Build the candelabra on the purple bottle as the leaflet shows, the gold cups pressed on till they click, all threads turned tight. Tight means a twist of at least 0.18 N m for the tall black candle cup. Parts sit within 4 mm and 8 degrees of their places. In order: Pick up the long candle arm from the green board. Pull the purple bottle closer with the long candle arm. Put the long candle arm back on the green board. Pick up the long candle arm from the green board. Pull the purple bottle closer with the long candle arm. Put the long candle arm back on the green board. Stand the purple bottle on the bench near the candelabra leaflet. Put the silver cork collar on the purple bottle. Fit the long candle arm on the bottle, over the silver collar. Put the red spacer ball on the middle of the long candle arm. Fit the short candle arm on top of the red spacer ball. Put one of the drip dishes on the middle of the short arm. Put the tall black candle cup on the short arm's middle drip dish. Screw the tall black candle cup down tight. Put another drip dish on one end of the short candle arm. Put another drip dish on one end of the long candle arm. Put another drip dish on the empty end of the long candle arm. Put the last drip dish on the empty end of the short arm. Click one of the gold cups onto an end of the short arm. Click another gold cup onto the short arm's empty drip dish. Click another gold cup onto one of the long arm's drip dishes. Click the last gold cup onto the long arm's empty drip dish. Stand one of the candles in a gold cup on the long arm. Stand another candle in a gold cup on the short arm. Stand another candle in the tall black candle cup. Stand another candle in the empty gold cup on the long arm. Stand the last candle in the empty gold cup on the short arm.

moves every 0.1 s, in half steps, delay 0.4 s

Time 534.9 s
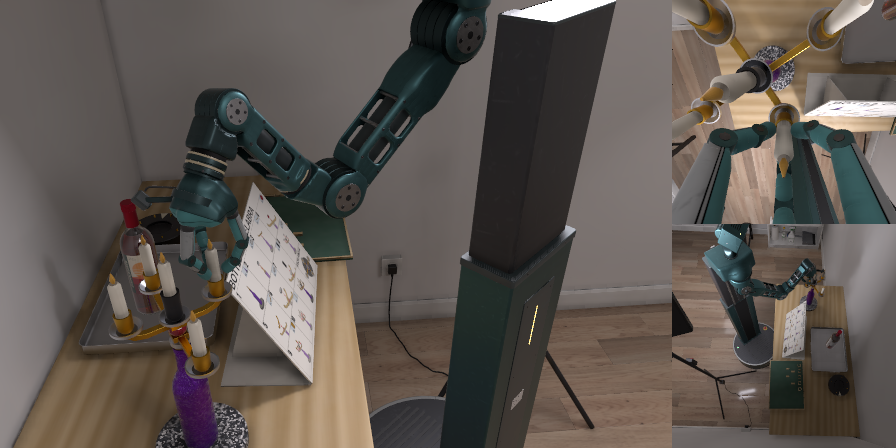C531 R452627432500600500547500588024t500479653i517510652m483510652e500616473

R536472457490492503500t500488500i512507500m488507500
R551500443498488498500
R569528438506482497500i504502500
R583542436510478497500
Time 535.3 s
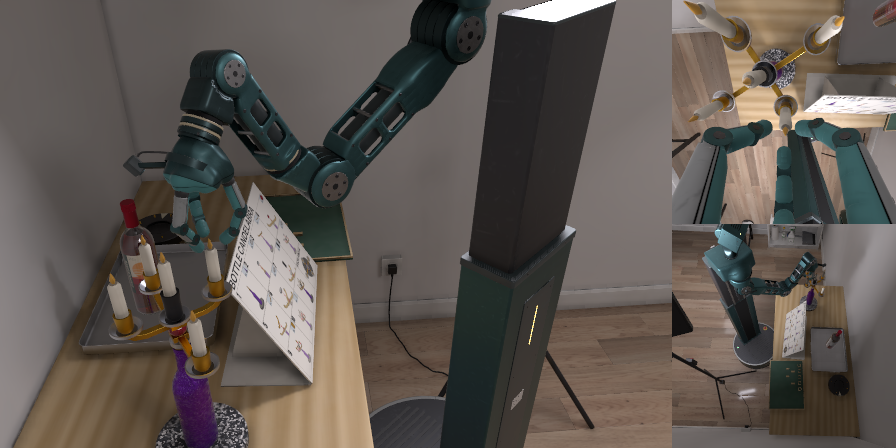C531 R452612431499600497547503588034t500474653i522512652m478512652e494608470

R589536436508478499500
R587524436506482499500
R577516445504484500500
R563512458504486498500
